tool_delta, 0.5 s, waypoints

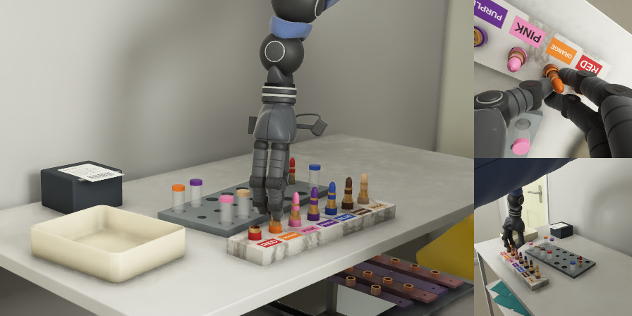R 69 401 1308, -4 98 -17, -32 -18 -93, 0, tips 0 -11 176, 15 15 179, -15 -1 173. Camera 472, 1 24 97, 100 -2 0

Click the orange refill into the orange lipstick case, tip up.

R500499504500500500500t500523487i500474489m500492496
